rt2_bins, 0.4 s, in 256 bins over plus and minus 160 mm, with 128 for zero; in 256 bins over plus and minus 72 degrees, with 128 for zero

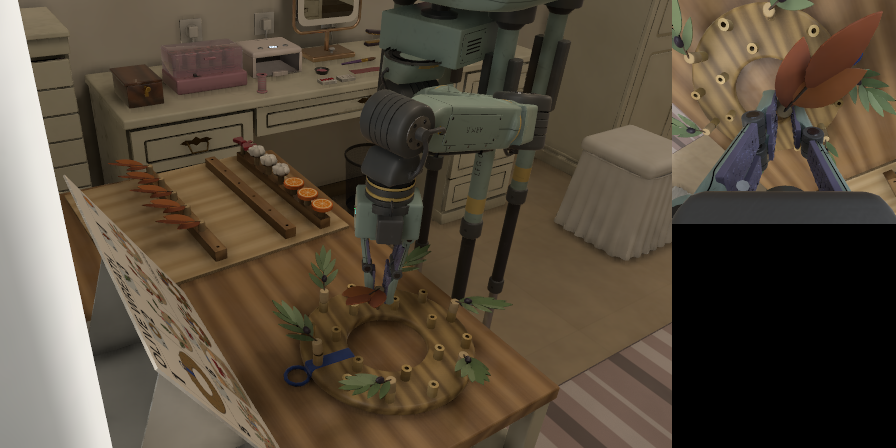R 720 320 146, -1 0 -100, 68 -74 0, 14. Base. Camera 1293 723 672, -65 -55 -52, -67 74 5

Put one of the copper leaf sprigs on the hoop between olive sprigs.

0 129 200 114 128 128 138 255 128 128 128
